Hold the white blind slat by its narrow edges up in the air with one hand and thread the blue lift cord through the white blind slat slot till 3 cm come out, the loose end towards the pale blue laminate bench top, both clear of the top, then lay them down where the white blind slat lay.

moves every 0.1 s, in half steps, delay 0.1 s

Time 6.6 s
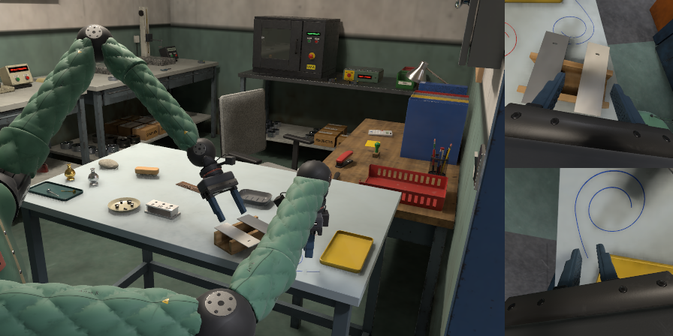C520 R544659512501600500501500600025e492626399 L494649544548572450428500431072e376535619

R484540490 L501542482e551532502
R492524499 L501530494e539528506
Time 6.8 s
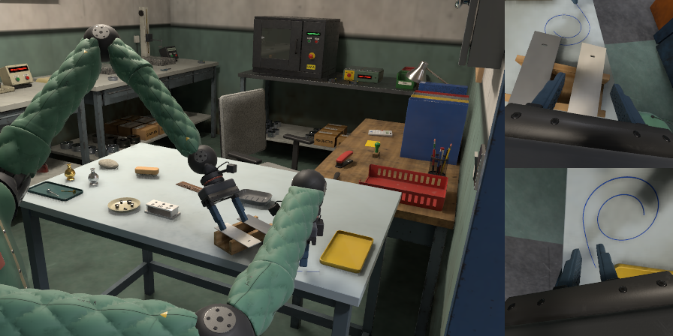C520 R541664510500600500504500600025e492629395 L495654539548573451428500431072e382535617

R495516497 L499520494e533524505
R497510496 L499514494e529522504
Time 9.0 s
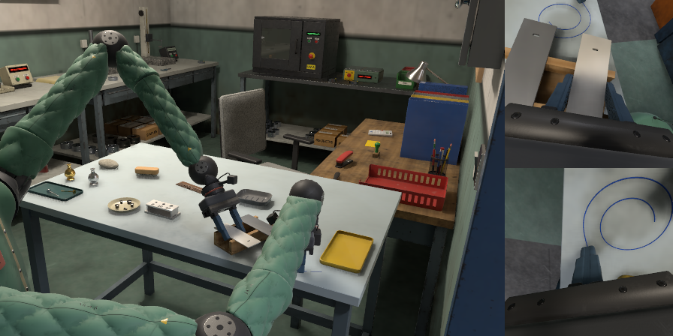C520 R540670510500600500504500600000e491632394 L495661539548572450428500431049e387539618

hold
L498498498500500500496
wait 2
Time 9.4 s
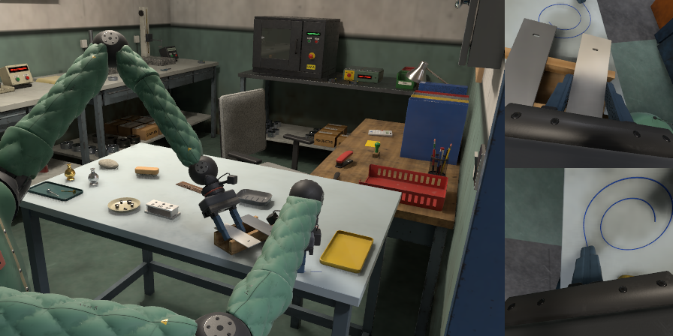C520 R540670510500600500504500600000e491632394 L495661539548572450428500431049e387539618

R498474498502506498500 L498488498
R498450498504512497500 L497478496
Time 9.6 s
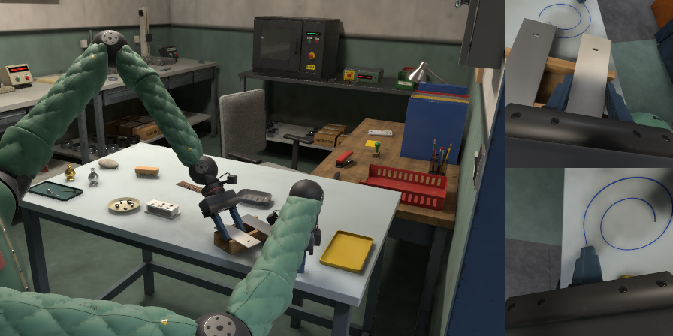C520 R540670510500600500504500600000e491632394 L495661539548572450428500431049e387539618

R498434500507522495500 L497464496
R498432500511532494500 L498456498
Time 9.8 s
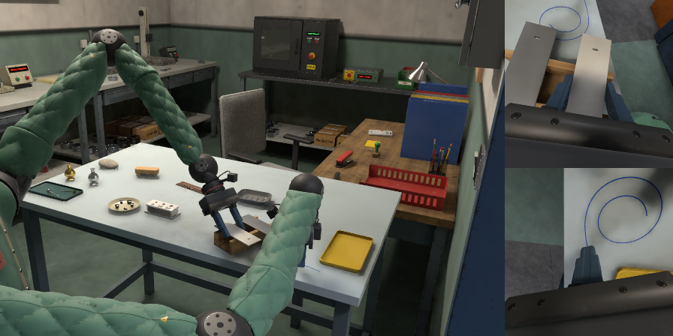C520 R540664510501600502510498599000e491630394 L495658538548572450428500431049e385538618

R500432502511536494500 L500448498
R500434502511536494500 L500446498
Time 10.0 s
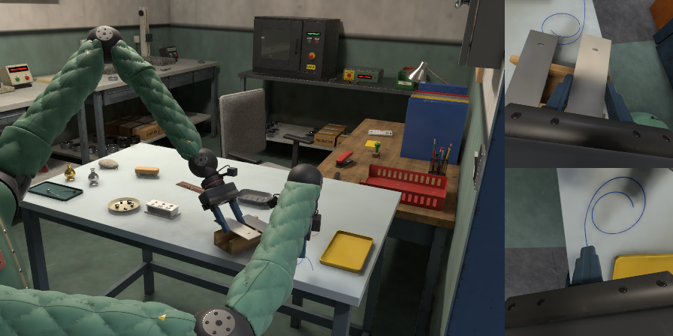C520 R540657510504600506523494597000e491627392 L495654539548572450428500431049e383536617

R498434502513536494500 L500442500
R498434502513536494500 L500442500
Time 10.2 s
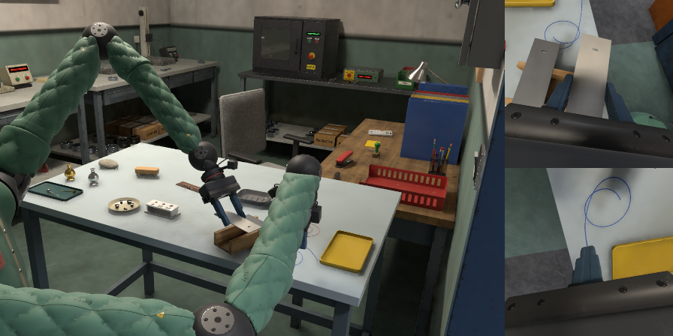C520 R541650511507599509535489593000e491625392 L495648539548572450428500431049e380533616

R498434502514536496500 L500442500
R498434502516534498500 L498442500
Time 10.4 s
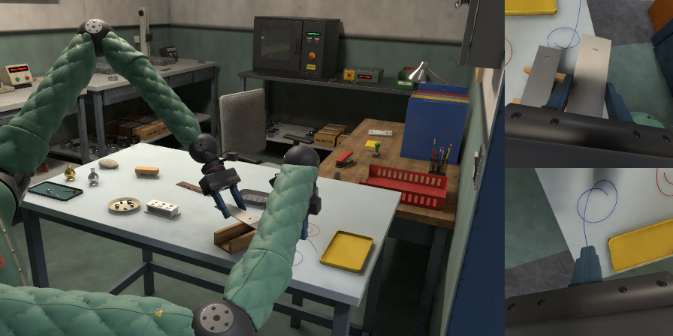C520 R540643511511599512547484587000e491622390 L495642539548572450428500431049e377531615

R498436502516534498500 L498442500
R498434502516536498500 L500442500
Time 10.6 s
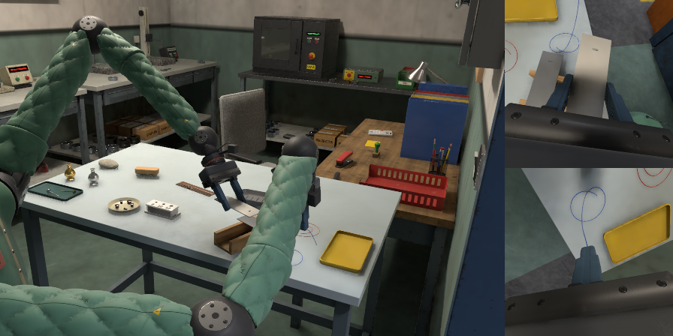C520 R541636512513598517558479579000e491620389 L495636539548572450428500431049e373529615

R496434503516534498500 L500442502
R496432503518534499500 L500442502
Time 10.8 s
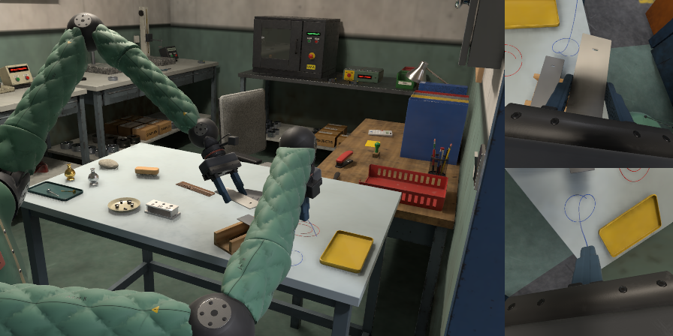C520 R540630512517597520567474569000e491618389 L496630539548572450428500431049e370527614

R496432503518534499500 L500440502
R494434503518534501500 L500442502e495506507
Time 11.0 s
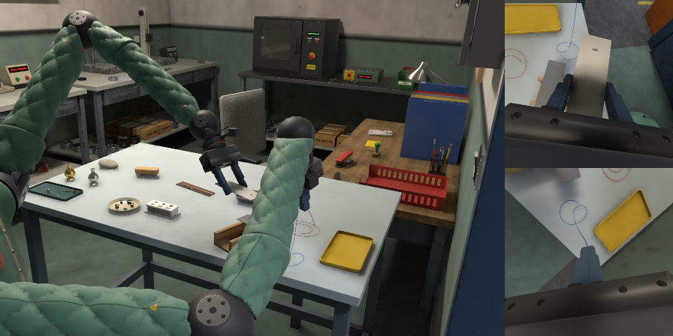C520 R540623513520595524575470558000e491616388 L496624540548572450428500431049e367525613

R495434505518534501500 L502442502e495514517
R495434505518534501500 L503444504e499518518
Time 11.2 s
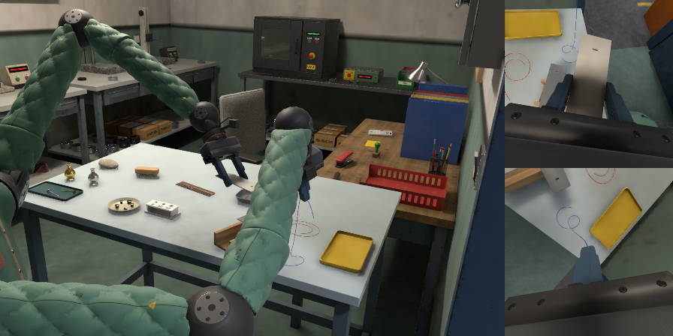C520 R540616513522593528582467546000e491614388 L496618540548572450428500431049e364524613

R495434507519534503500 L503442504e500510512
R495432505521532503500e500494514 L502442502e501504506
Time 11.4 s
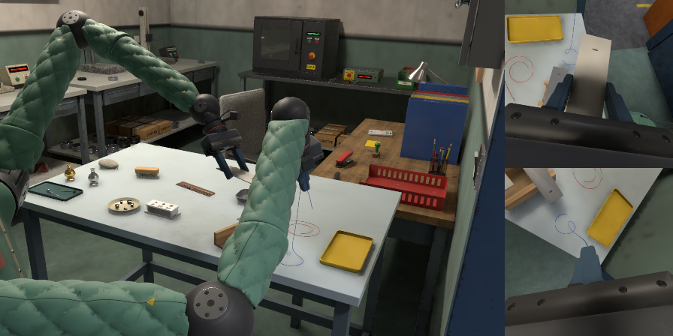C520 R540609514526592531587464533000e491612388 L497613541548573450428500431049e362525615

R493434505521532503500 L502442500e503508508
R492434503521532505500 L504442501e506516513
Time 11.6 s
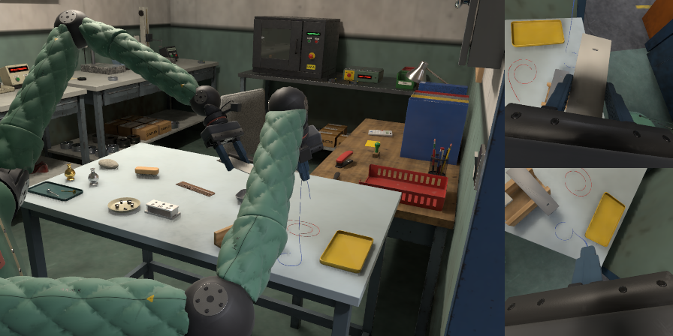C520 R539602515528589535591464520000e491610388 L497607541548572450428500431049e360525615

R493432505521532505500 L504444501e508514511
R491432507523532505500 L506442501
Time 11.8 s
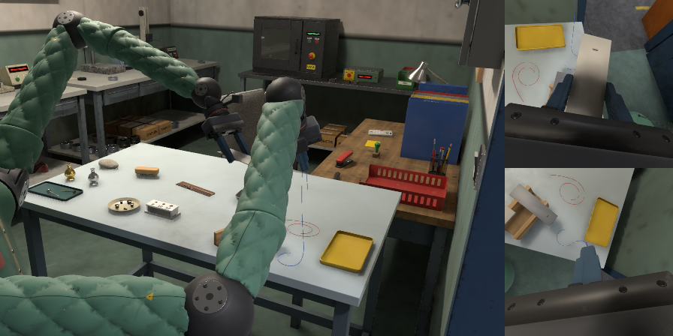C520 R539596516531587538593465506000e491609389 L498601542547573450428500431049e359526616

R489434508523530506500 L506442501
R489436506523528506500 L508442499
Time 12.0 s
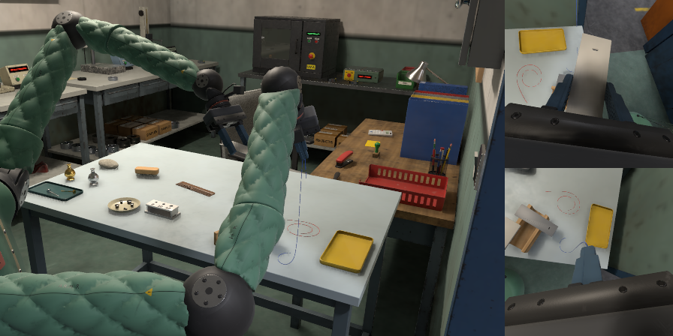C520 R538589517534585541594467492000e491607390 L499595542548572450428500431049e358526617

R489434506523528506500 L510444498e521506503
R489432508523530506500 L512444496e524516510
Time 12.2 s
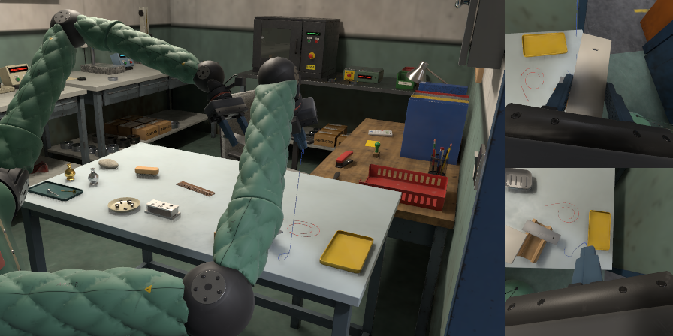C520 R537582518536582545593470479000e490605390 L500590542548573450428500431049e357525616

R488434512524530508500 L514446496e527512506
R486434512526528510500 L515444496e530504495
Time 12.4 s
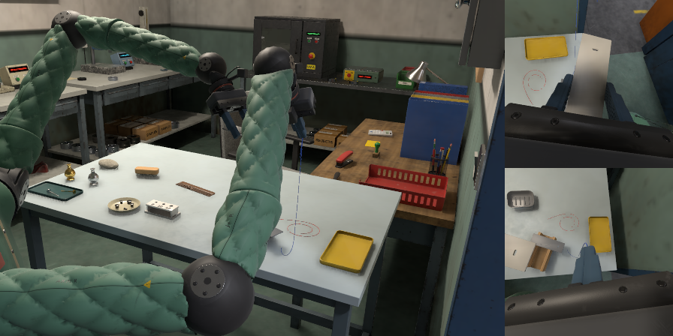C520 R536575519539579547591475467000e490603391 L501584542548573450428500431049e358526617

R485434508526526510500 L519446489e534504497
R485434508526528508500 L522448484e542512499
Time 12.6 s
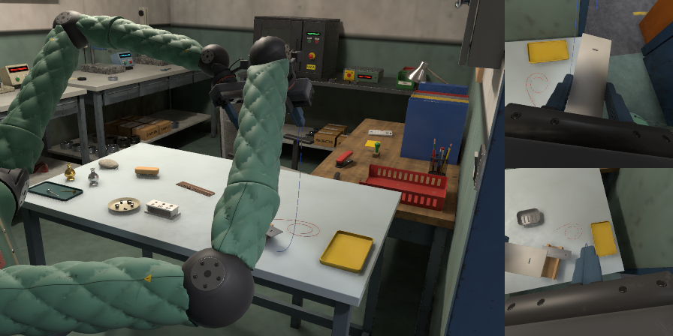C520 R534569521541576551588483456000e490601393 L503578542548572450428500431049e359525616

R483436511526526508500 L525454480e546508495
R482438515526526510500 L527458480e550508494
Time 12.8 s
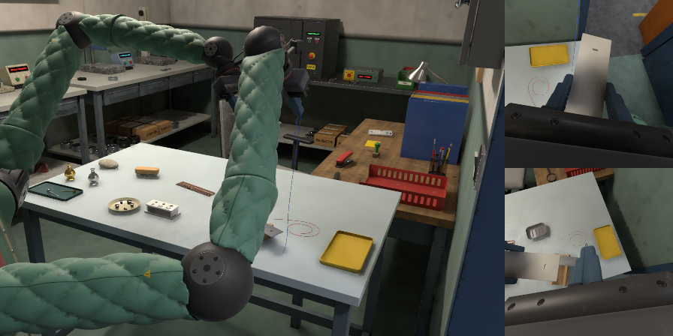C520 R533562522544573553583490445000e490599394 L506573541547573450428500431049e361526616

R480438513526524512500 L527464476e552512496
R480442513524522510500 L525472476e549508492
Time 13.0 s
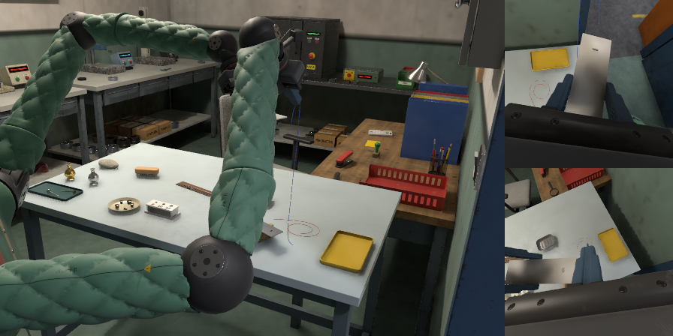C520 R531556523546569556578499437000e490597396 L509570539547573450428500431049e364526615

R481452511522518509500 L523478476e546504487
R487464506515514506500 L519480477e543508491
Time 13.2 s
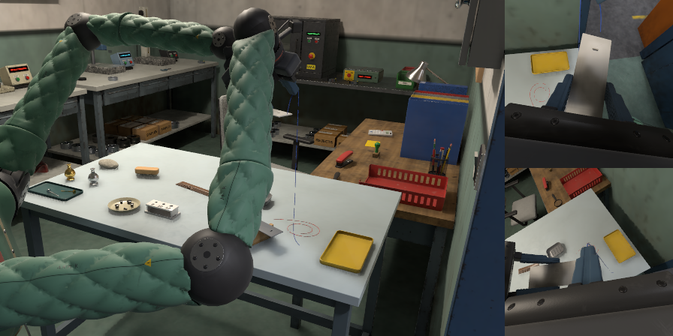C520 R529550525547566558573508432000e489595398 L512567536547573450428500431049e368526615

R492480501509506503500 L515488479e542516499
R496492501504502501500 L513490482e540516500
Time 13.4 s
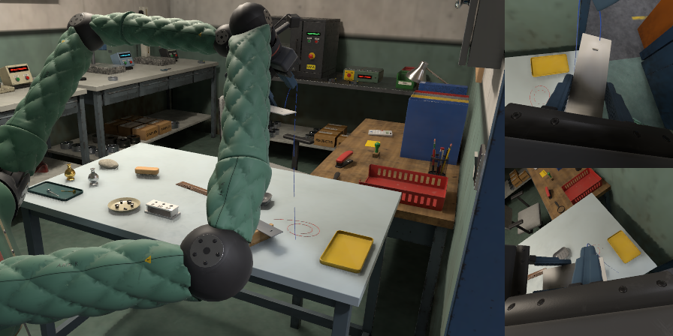C520 R528547526549565559569512429000e489594400 L514566534547573450428500431049e371526613

R498498498 L512492484e536510496
L508492487e531506493
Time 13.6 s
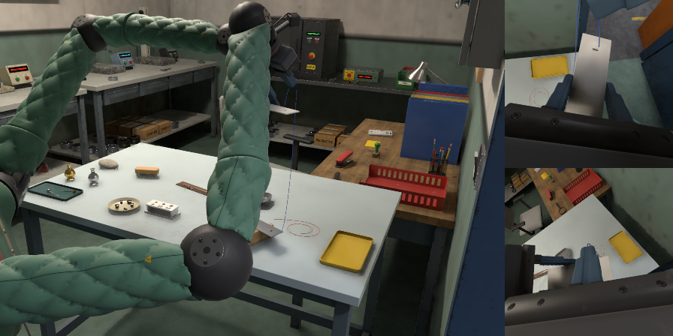C520 R528547526548564559569514429000e489594400 L516565533547573450428500431049e373527613

L502492490
hold
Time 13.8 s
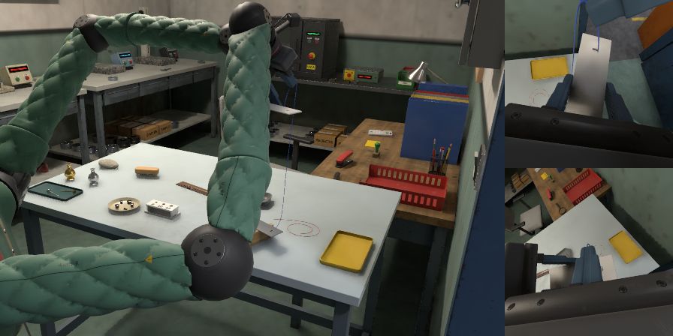C520 R528547526548564559569514429000e489594400 L517565532547573450428500431049e375527613

hold
hold
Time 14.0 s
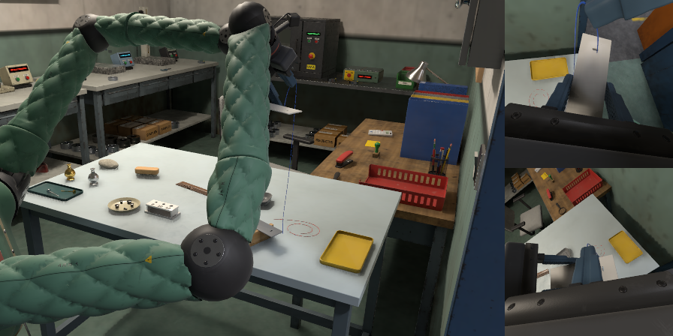C520 R528547526548564559569514429000e489594400 L517565531548572450428500431049e375527613

hold
hold
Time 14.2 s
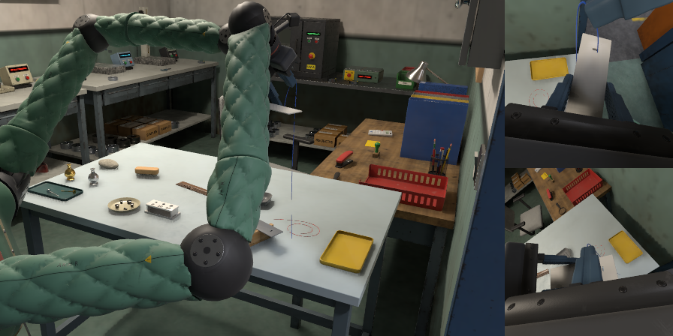C520 R528547526548564559569513429000e489594400 L517565531548572450428500431049e375527613

hold
hold
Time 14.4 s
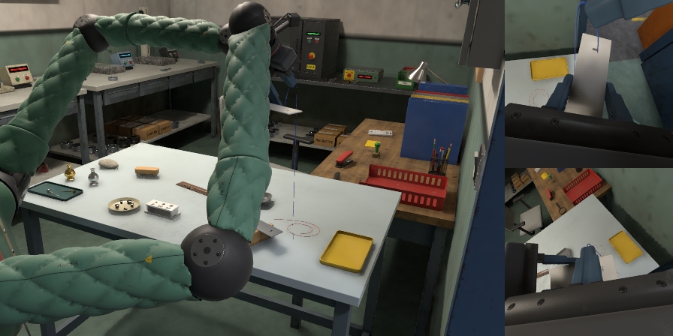C520 R528547526548564559569514429000e489594400 L517565531548572450428500431049e375527613

hold
hold
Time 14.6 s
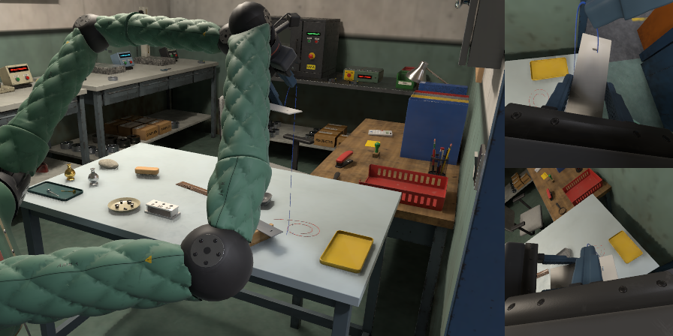C520 R528547526548564559569514429000e489594400 L517565531548572450428500431049e375527613

hold
hold
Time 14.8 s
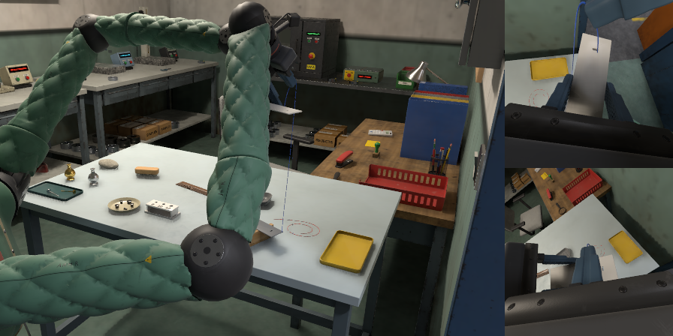C520 R528547526548564559569514429000e489594400 L517565531548572450428500431049e375527613

hold
hold
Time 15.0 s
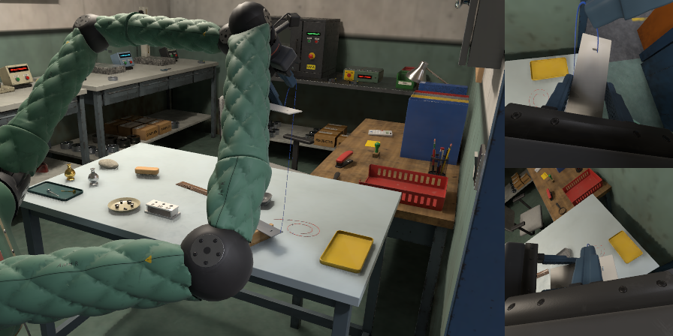C520 R528547526548564559569514429000e489594400 L517565531548572450428500431049e375527613

hold
hold
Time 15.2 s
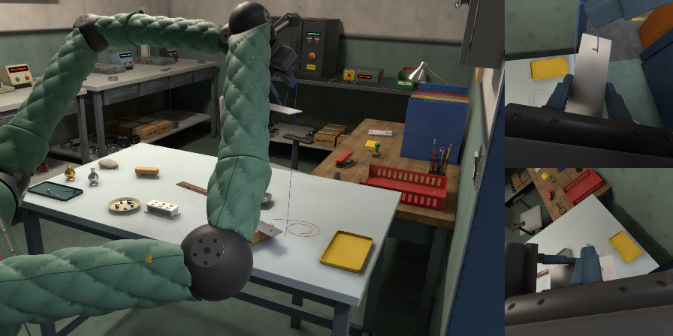C520 R528547526548564559569514429000e489594400 L517565531548572450428500431049e375527613

hold
hold
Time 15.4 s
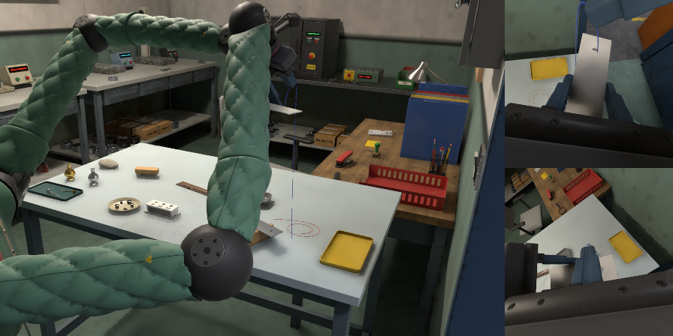C520 R528547526548564559569513429000e489594400 L517565531548572450428500431049e375527613

hold
hold
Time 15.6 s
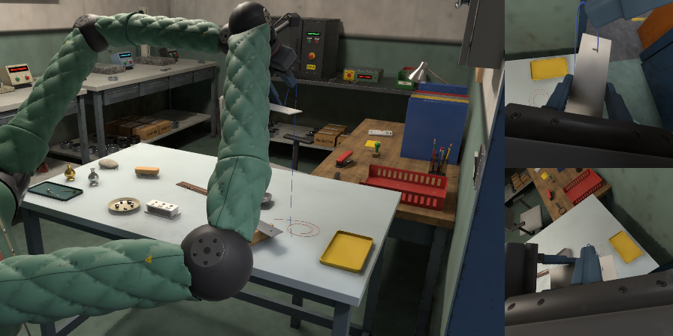C520 R528547526548564559569514429000e489594400 L517565531548572450428500431049e375527613

hold
hold
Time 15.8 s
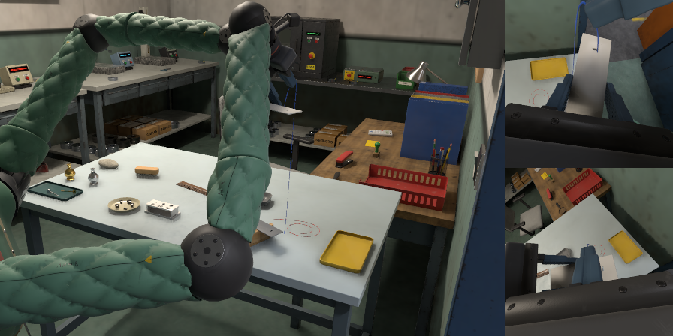C520 R528547526548564559569514429000e489594400 L517565531548572450428500431049e375527613

hold
hold
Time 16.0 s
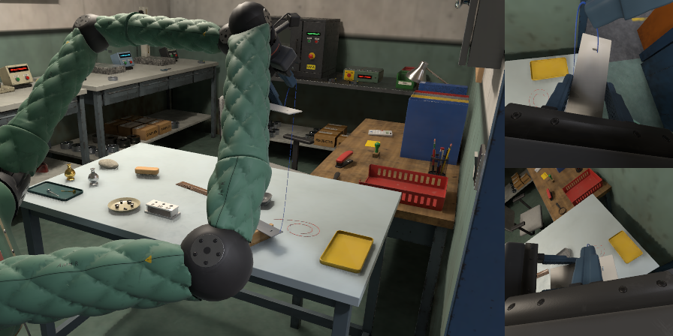C520 R528547526548564559569514429000e489594400 L517565531548572450428500431049e375527613

hold
hold
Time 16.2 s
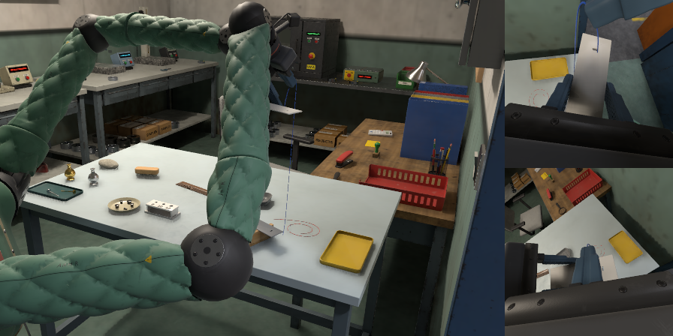C520 R528547526548564559569514429000e489594400 L517565531548572450428500431049e375527613

hold
hold
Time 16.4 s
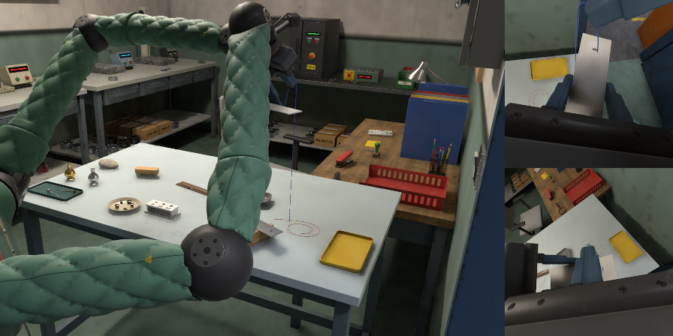C520 R528547526548564559569514429000e489594400 L517565531548572450428500431049e375527613

hold
hold
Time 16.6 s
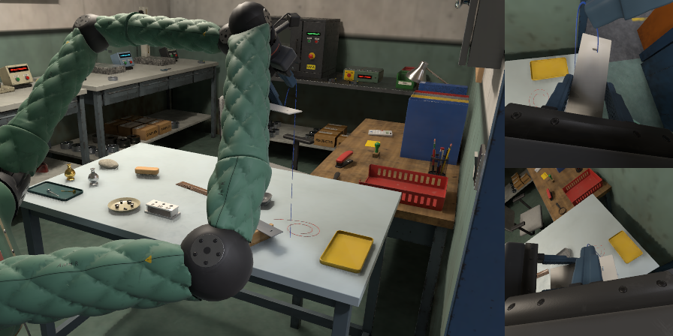C520 R528547526548564559569514429000e489594400 L517565531548572450428500431049e375527613

hold
hold
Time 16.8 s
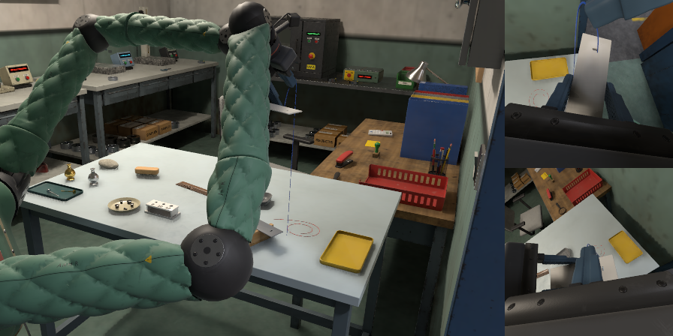C520 R528547526548564559569514429000e489594400 L517565531548572450428500431049e375527613

hold
hold
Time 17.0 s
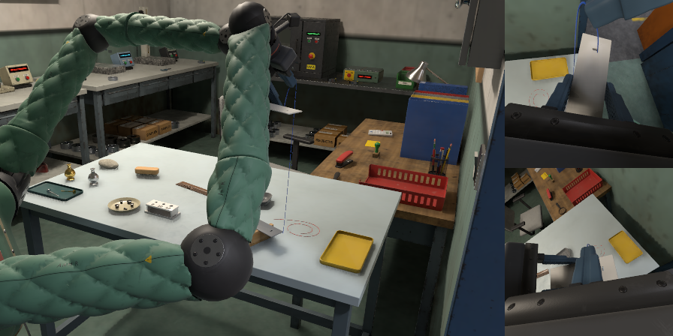C520 R528547526548564559569513429000e489594400 L517565531548572450428500431049e375527613

hold
hold
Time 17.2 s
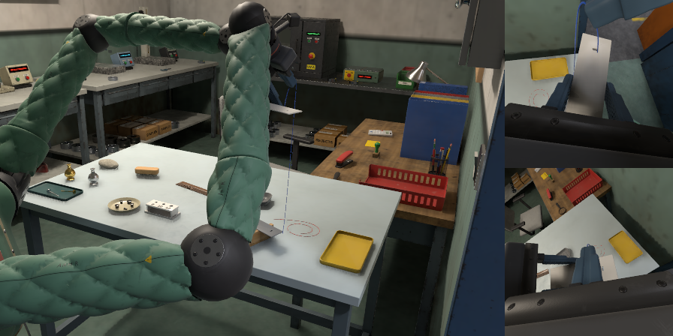C520 R528547526548564559569514429000e489594400 L517565531548572450428500431049e375527613

hold
hold
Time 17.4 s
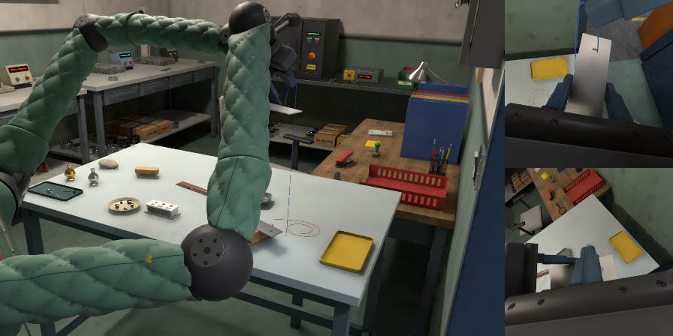C520 R528547526548564559569514429000e489594400 L517565531548572450428500431049e375527613

hold
hold
